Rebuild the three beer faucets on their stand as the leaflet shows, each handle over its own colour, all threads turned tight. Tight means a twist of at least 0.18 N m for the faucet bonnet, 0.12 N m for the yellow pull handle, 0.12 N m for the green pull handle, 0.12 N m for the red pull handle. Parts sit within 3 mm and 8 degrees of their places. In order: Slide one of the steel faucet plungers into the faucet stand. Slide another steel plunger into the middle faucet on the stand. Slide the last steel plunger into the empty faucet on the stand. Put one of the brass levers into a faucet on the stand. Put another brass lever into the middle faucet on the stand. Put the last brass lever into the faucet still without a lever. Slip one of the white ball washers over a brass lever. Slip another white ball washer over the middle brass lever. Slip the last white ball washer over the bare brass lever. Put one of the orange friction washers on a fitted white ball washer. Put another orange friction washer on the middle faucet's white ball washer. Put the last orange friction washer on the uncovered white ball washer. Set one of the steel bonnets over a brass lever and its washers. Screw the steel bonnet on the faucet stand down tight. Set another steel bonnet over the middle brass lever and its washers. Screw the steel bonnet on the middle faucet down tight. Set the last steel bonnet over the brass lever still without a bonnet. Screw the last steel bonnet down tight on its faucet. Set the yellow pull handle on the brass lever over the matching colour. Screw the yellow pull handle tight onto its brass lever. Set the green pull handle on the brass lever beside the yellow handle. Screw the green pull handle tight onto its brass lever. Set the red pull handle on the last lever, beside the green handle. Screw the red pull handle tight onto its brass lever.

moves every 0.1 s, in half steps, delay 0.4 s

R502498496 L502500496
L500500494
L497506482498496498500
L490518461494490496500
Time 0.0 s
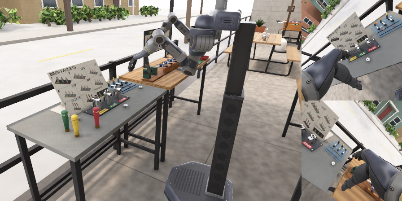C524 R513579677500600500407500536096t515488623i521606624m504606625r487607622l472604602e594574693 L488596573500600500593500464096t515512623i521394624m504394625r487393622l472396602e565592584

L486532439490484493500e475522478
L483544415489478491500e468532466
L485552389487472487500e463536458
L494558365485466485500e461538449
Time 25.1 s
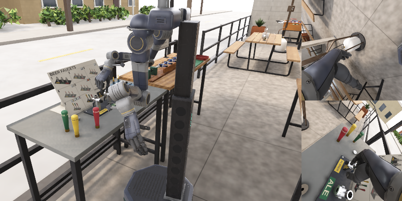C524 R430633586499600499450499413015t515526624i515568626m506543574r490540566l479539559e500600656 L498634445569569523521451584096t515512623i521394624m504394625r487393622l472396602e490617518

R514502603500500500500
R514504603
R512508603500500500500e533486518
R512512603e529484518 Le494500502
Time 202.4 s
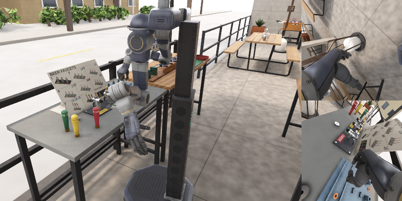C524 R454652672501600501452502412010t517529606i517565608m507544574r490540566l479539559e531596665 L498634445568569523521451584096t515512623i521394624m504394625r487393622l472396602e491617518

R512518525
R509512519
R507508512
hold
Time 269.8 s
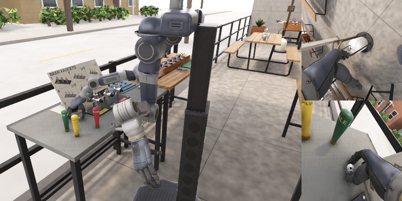C524 R393664543500600500407500464048t515515624i524579625m506579625r490540566l479540560e490603579 L509634402569569523522450584096t515512623i521394624m504394625r487393622l472396602e501617477

Rt500513500i500488500m500488500
Ri500488500m500488500
Rt500507500
Rt500506499i500496499m500497499l500500499
Rt501516495i499493498m500493497r500500497l500500497
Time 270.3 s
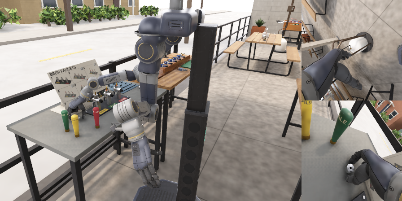C524 R393664543500600500407500464043t515518624i524576626m506576625r490540566l479540560e490602579 L509634402569569523522450584096t515512623i521394624m504394625r487393622l472396602e501617477

Rt503526491i498488496m500489495
Rt503526491i498487496m500488495r500500497l501500497
Rt503526491i498485496m499486495r500500497l501500498
Rm499487495l500500498
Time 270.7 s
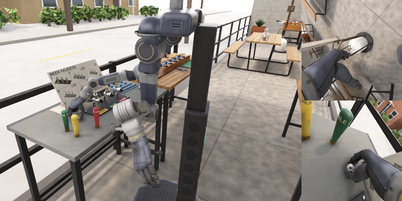C524 R393664543500600500407500464026t515526624i524567625m506567625r490540566l479540559e490602579 L509634402569569523522450584096t515512623i521394624m504394625r487393622l472396602e501617477

Rr499500497l500500498
Rr499500497l500500498
hold
R502496502r500501498l500501498
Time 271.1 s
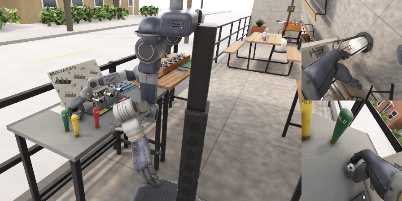C524 R393664543500600500407500464023t515528624i524566625m506566625r491540561l479540556e490602579 L509634402569569523522450584096t515512623i521394624m504394625r487393622l472396602e501617477

R502488502
R504476502
R506468504500496500500r500501499l500501499
R507460508500490500500
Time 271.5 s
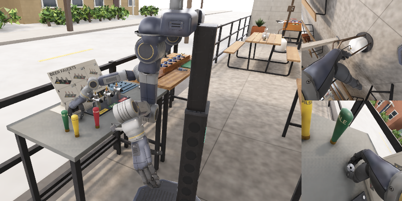C524 R393664543500600500407500464023t515528624i524566625m506566625r490540558l479540553e490602579 L509634402569569523522450584096t515512623i521394624m504394625r487393622l472396602e501617477

R511444517500486500500
R516432525500482500500t502527490r500501499e504498530
R526422536500476500500e506496536
R531416546500474500500e508494539
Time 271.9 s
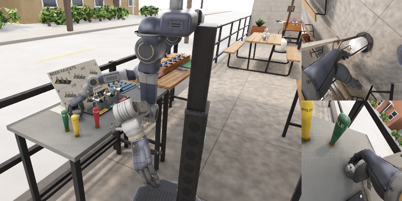C524 R393659544500600500407500462023t515528624i524566625m506566625r490541557l478541552e490603581 L509634402569569523522450584096t515512623i521394624m504394625r487393622l472396602e501617477

R536420558500472498500e510494539
R542428567500472498500
R548438573498472498500
R551450579500472498500
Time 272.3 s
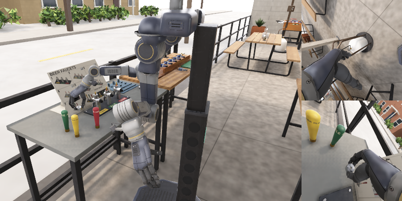C524 R397643550499600500414500448023t515528624i524566626m506566625r490542556l478542551e493602588 L509634402569569523522450584096t515512623i521394624m504394625r487393622l472396602e500617477

R553464585500472500500
R555474588500472500500
R557486590500472498500
R557496588500472498500
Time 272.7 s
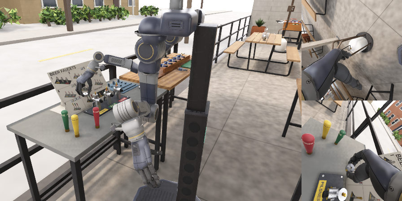C524 R406629565500600500427500432023t515528624i524566626m506566625r490542556l478542551e496602596 L509634402569569523522450584096t515512623i521394624m504394625r487393622l472396602e501617477

R549506579500474498500
R542510567500478498500
R533512550500484498500
R524512536500490498500
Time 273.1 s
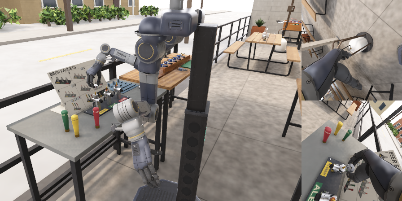C524 R418624585499600500443500418023t515528624i524566626m506566625r490542556l478542551e502602603 L509634403569569523522451584096t515512623i521394624m504394625r487393622l472396602e501617477

R517512523500492498500
R511512515500494500500
R507506508500496500500
hold
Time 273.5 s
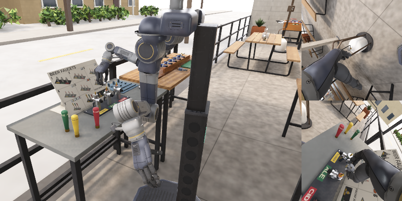C524 R426627598500600500456500410023t515528624i524566626m506566625r490542556l478542551e504601607 L509634403569569523522451584096t515512623i521394624m504394625r487393622l472396602e501617477

hold
hold
hold
hold
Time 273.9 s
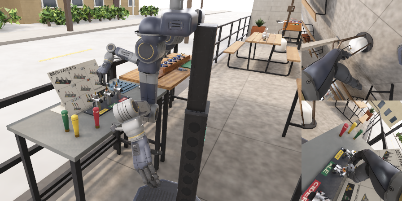C524 R428629601500600500460500409023t515528624i524566626m506566625r490542556l478542551e505601608 L509634403569569523522451584096t515512623i521394624m504394625r487393622l472396602e501617477

hold
R502500498
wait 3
R504506500
R504514500
R504516500
R506516498
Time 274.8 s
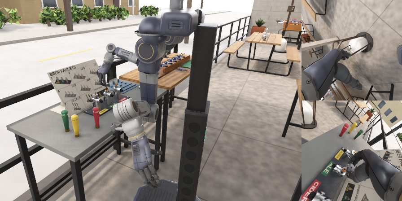C524 R428629601500600500459500409023t515528624i524566626m506566625r490542556l478542551e505601608 L509634403569569523522451584096t515512623i521394624m504394625r487393622l472396602e501617477

R504514498
R502510500
R502508500
R502506500
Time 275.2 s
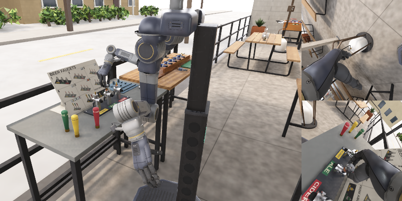C524 R429633601500600500460500409023t515528624i524566626m506566625r490542556l478542551e506602607 L509634403569569523522451584096t515512623i521394624m504394625r487393622l472396602e501617477

hold
R502500500
hold
hold
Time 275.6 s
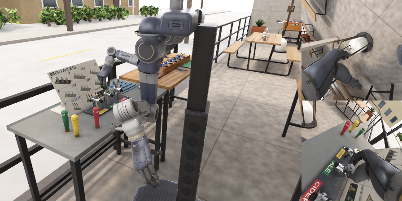C524 R429635601500600500459500409023t515528624i524566626m506566625r490542556l478542551e506603606 L509634403569569523522451584096t515512623i521394624m504394625r487393622l472396602e501617477

R502504498
R502510498
R502510498t503526491i498485495m500488496r499501500
R502508500
R502506500
R502506500
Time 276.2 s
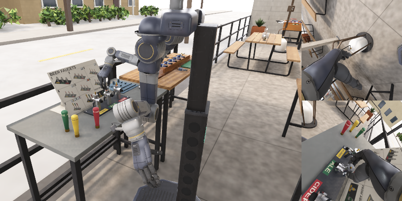C524 R429636601500600500459500409023t515528624i524566626m506566625r490542556l478542551e506603606 L509634403569569523522451584096t515512623i521394624m504394625r487393622l472396602e501617477

hold
hold
hold
R502498498500514502500t503525491i498486495m500489495
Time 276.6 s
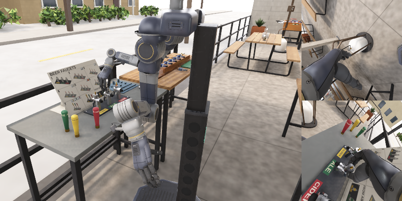C524 R429638601500600500459500409023t515528624i524566625m506566625r489543556l478542551e507603606 L509634403569569523522451584096t515512623i521394624m504394625r487393622l472396602e501617477

R500498498500530502500
R500498498500548500500e533524480
R500498498500566500500t504527490i498486495m500488495
R500498498500582500500t504529489i498485495m500487495
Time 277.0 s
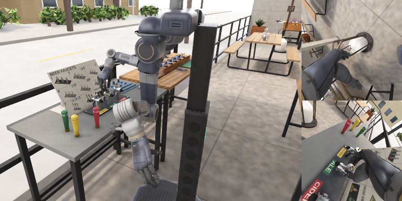C524 R428638601500600500458500409023t514528624i524566625m506566625r489543556l478542551e508604605 L509634403569569523522451584096t515512623i521394624m504394625r487393622l472396602e501617477

R500498498500594500500t505530489
R500498498500600502500
R500498498500600502500t505529489i497485495
R500500498500598500500t505528489m499488495
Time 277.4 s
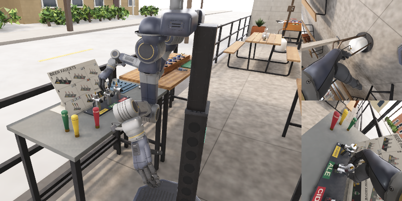C524 R428638601500600500424500435023t514528624i524566625m506566625r489543556l478542551e517611597 L509634403569569523522451584096t515512623i521394624m504394625r487393622l472396602e501617476

R500500498502598500500
R500498500502600500500t505527490i498486495
R500498500502592500500
R500498500502558502500
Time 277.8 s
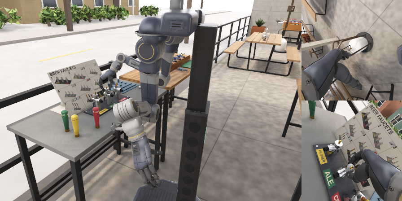C524 R428638600500600499400500504023t514528624i524565625m506566625r489543556l478542551e524616584 L509634403569569523522451584096t515512623i521394624m504394625r487393622l472396602e501617476

hold
Rt505528489i497485495
hold
Rt504522493i498489497m500490497
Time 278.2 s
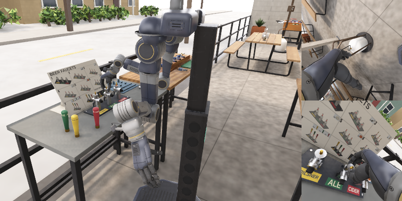C524 R428638600500600500425500567023t515528624i524565625m506566625r489543556l478542551e522616582 L509634402569569523522451584096t515512623i521394624m504394625r487393622l472396602e501617477

Rt501508498i500496499m500497499
Rt500499500i501501500m500501500
Rt500498500i501502500m500502500
Rt500498500i500503500m500503500
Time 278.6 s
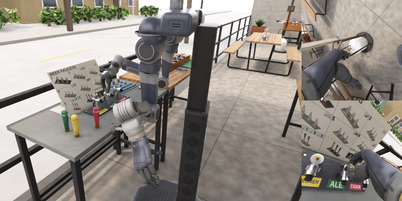C524 R428638600499600500428499569023t515527624i523566625m506566625r489543556l478542551e522616582 L509634403569569523522451584096t515512623i521394624m504394625r487393622l472396602e501617476

Rt500497500i500504500m500504500
Rt501488500i500512500m500511500r500498503l500499501
Rt501489500i500509500r501497504l501498505
Rt501493500i500506500r500498506l500499504
Rt500499500l500499502
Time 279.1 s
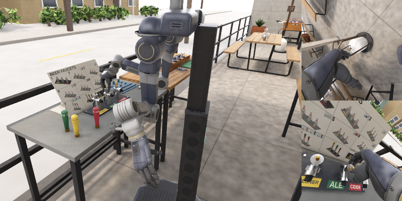C524 R428638600499600500428499569030t514524624i524569625m506569625r489543556l478542551e521616582 L509634403569569523522451584096t515512623i521394624m504394625r487393622l472396602e501617476

R502500504m501501500l500500502
R499502524i499501500r500500502
R494502540r500500502
R485500521500492500500i500501500r500500502l501500502
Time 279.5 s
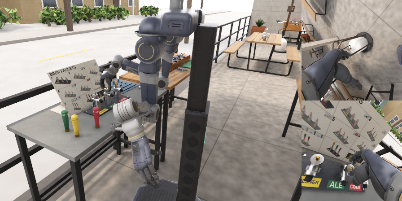C524 R428638600499600500428499569050t515514624i524578625m506579625r490540561l478540555e521616582 L509634403569569523522451584096t515512623i521394624m504394625r487393622l472396602e501617476

R478498493500482500500r500500502
R475498480500480500500t501505500
R473498480500480502500t504508500l500500501
R473498486500478502500t506511501
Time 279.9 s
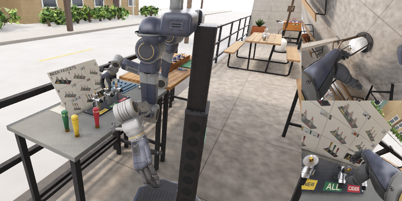C524 R427639605500600500427500569053t515511624i523579625m507580625r490540564l478540557e520615584 L509634402569569523522451584096t515512623i521394624m504394625r487393622l472396602e501617476

R474498496500478502500t506514500
R478498507500480502500t503516500e491492519
R483498515502480500500t500515499l501499501
R493498520502478500500t497511499
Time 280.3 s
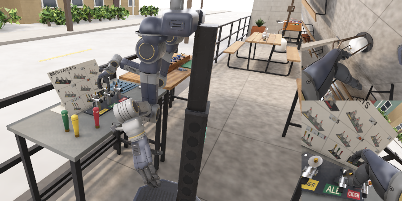C524 R422639602500600500418500557060t513505624i524579625m507580625r490540566l478540559e517614586 L509634402569569523522451584096t515512623i521394624m504394625r487393622l472396602e501617476

R503500520500478502500t494505499
R511500517500478502500t493501500
R515500513500478500500t493496500
R520500507500478500500t493492501
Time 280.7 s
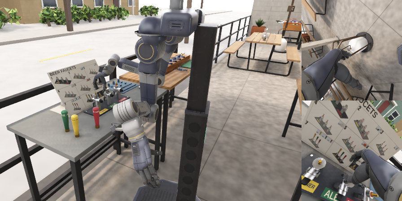C524 R417639602500600500410500543045t521520624i524579625m507580625r490540566l479539560e515613589 L509634402569569523522450584096t515512623i521394624m504394625r487393622l472396602e500617477

R524502500500478500500t494489501
R525504490498478500500t496486501
R521502481498478498500t499485501
R516502473500478498500t503486501
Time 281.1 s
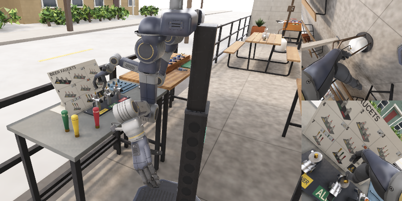C524 R418638606499600500404499528038t516527623i524579625m507580625r490540566l479539560e518613590 L509634402569569523522450584096t515512623i521394624m504394625r487393622l472396602e500617477

R510502467500480500500t506490501
R502500464500480500500t508494501
R494500466500478500500t509499501
R488500471498478500500t509504501
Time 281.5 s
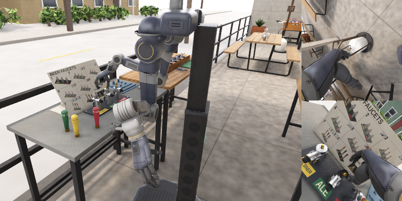C524 R422639605500600500401500512049t508516624i524579625m507580625r490540566l479539560e520614589 L509634403569569523522451584096t515512623i521394624m504394625r487393622l472396602e500617477

R485498479498480500500t508509500
R483498487500480502500t505512500
R480498497500478502500t501514500
R484498505500478500500t497514500
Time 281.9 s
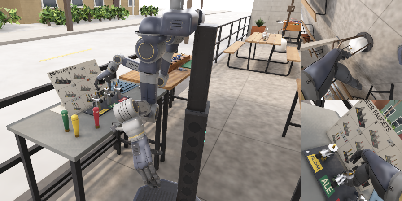C524 R422639598500600500400500496062t513502624i524579625m507580625r490540566l479539560e519613590 L509634403569569523522451584096t515512623i521394624m504394625r487393622l472396602e500617477

R489498511500478500500t495511499
R495498520500478502500t490510499
R500500524500478502500t488505500
R513502521502478500500t488498500
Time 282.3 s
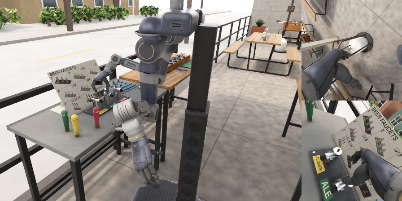C524 R418639596500600500402500480055t525510624i524579625m507580625r490540566l479539560e515611594 L509634402569569523522450584096t515512623i521394624m504394625r487393622l472396602e500617477

R521502515500478500500t490493501
R526502506500478500500t493488501
R528502498500478500500t497486502
R529502486500478500500t501486501
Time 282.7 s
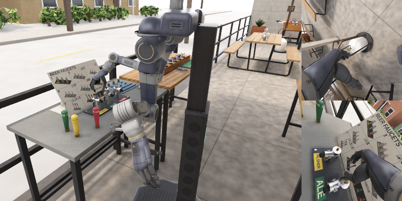C524 R417639598500600500406500465038t519526623i524579625m507580625r490540566l479539560e513610597 L508634402569569523522450584096t515512623i521394624m504394625r487393622l472396602e500617477

R525502478500478498500t505488501
R522502473498478498500t508491501
R516500469498478500500t511497501
R508500468500478500500t511502501
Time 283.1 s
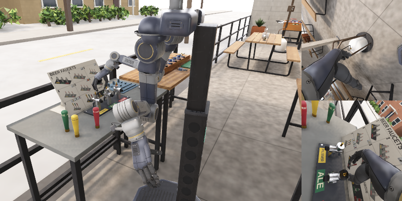C524 R421639600499600500413499450045t506519623i524579625m507580625r490540566l479539560e515610598 L509634403569569523522451584096t515512623i521394624m504394625r487393622l472396602e500617477

R500500470500478498500t510507501
R492500475500480500500t506511501
R487500481500480500500t502514500
R483498489498478500500t498516500
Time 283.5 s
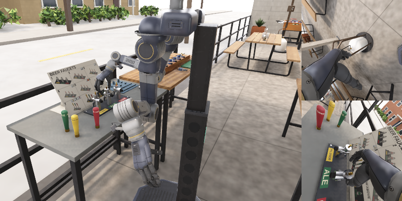C524 R425639596499600500423500437061t511503624i524579625m507580625r490540566l479539560e514609598 L509634403569569523522451584096t515512623i521394624m504394625r487393622l472396602e500617477

R482498499500478502500t496515499
R483500509500478502500t494511499
R487500517500478502500t490507500
R497500522500476500500t489499501
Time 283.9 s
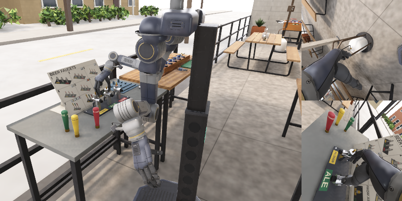C524 R424639591500600500433500426057t525507624i524579625m507580625r490540566l479539560e510607601 L509634403569569523522451584096t515512623i521394624m504394625r487393622l472396602e500617477

R509502523500476500500t487494501
R519502519500478500500t487489501
R525502514500478500500t490485501e503492516
R532502506500478500500t497484501
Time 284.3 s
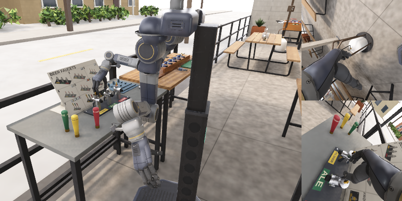C524 R420639592500600500446500416038t523527623i524579625m507580625r490540566l479539560e504603604 L509634402569569523522450584096t515512623i521394624m504394625r487393622l472396602e500617477

R534502500500478500500t501486501
R533502492500478498500t506490501
R531502486500480498500t509495501
R533500492t511500501
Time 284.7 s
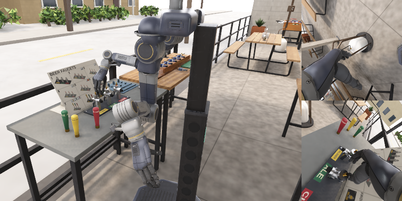C524 R423639596499600500461500408044t506521623i524579625m507580625r490540566l479539560e504601607 L509634402569569523522451584096t515512623i521394624m504394625r487393622l472396602e501617477

R532500504t512505502
R505502522t508507501
R480502537t502506500
R480500527500498500500t499504500
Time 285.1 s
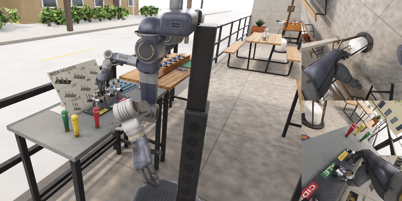C524 R429639595499600500475500403060t507504623i524579625m507580625r490540566l479539560e506602607 L509634403569569523522451584096t515512623i521394624m504394625r487393622l472396602e501617477

hold
R500500498
hold
Rt499504500i500496501m500495500
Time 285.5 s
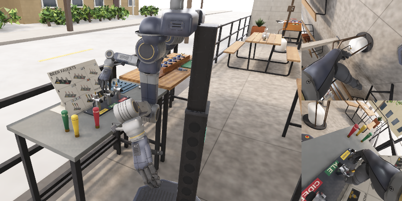C524 R429639600500600500475500403052t517513625i524579625m507580625r490540566l479539560e504599609 L509634403569569523522451584096t515512623i521394624m504394625r487393622l472396602e501617477

Rt499512500i500488501m500488500
Ri500488500m500488500
Rt500512500m500489500
Rt500505500i500494500
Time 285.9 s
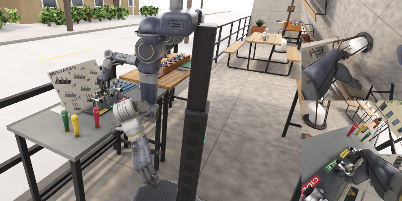C524 R428640600500600500476500403050t516514625i524579625m507579625r490540566l479539560e504599609 L509634403569569523522451584096t515512623i521394624m504394625r487393622l472396602e501617477

Rt501509497i499494499m499496498l500500499
Rt502523492i498488496m499490495r500500497l500500498
Rt503532487i498485494m499486493l501500497
R502498500500506500500t503528490i498487496m500489495r500500497
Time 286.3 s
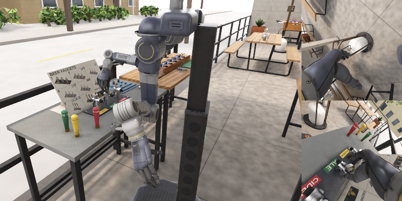C524 R428640601500600500476500403027t515525625i524567626m507566626r490540566l479539560e504599609 L509634403569569523522451584096t515512623i521394624m504394625r487393622l472396602e501617477

R502498500500538500500t502526491i498486496m500488495r500500497l501501497
R502498498500570500500
R502498498500584502500t503527491i497485496m499487495r500500497l500500498
R502498500500580502500t505523493i498488497m499489496r500501497l500500498
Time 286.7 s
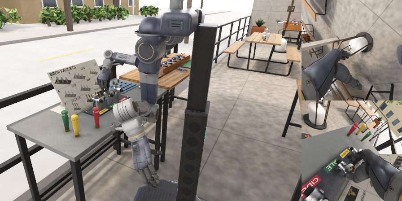C524 R428640601500600500475500403023t515527624i524566625m506565625r490540563l479539557e504600609 L509634403569569523522451584096t515512623i521394624m504394625r487393622l472396602e501617477

R500496500500550500500t506525492i498488496m499488496l500500498
Rt507519495i498490497m500490497r500501497l500501498
R500498500t507518495i498491497m500491497l500501498
Rr500501498
